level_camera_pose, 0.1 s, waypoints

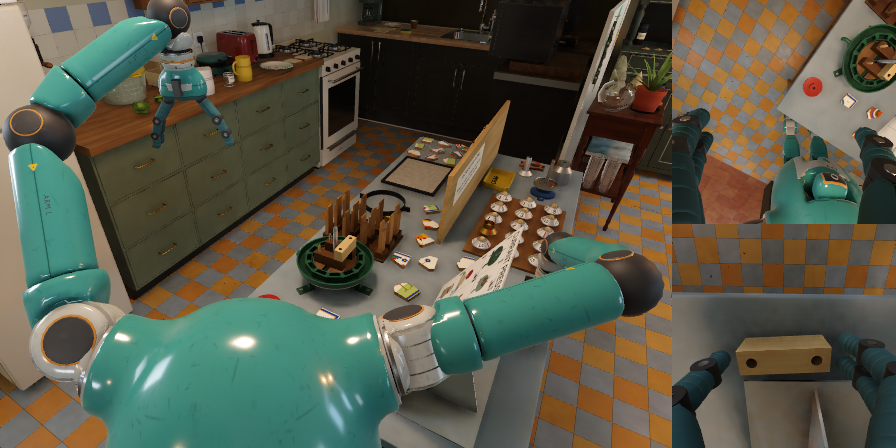R 494 781 712, 1 100 0, -45 0 -89, 98, tips 0 -58 146, 12 56 146, -12 57 147. L -296 349 819, 0 100 0, 100 0 2, 126, tips 0 75 145, 12 -74 147, -12 -74 147. Base. Camera 803, 1 57 82, 100 -1 0
R623695428501600500455500411098t500500500i500500500m500500500 L426587455500600500600500502126t500500500i500500500m500500500 B500500500

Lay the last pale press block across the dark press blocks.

R623695428501600500455500411078t500513500i500487500m500489500 L426588455500600500600500502126 B499500500
